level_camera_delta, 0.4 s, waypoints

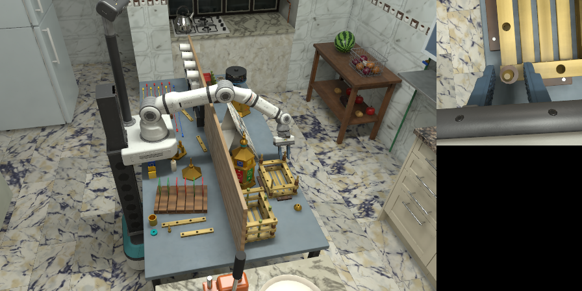R 380 1277 1430, 8 90 -44, -98 -1 -18, 35. Base. Camera 1369, 0 64 77, 100 0 0

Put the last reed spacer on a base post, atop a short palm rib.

R497476511499499500500 B500500500
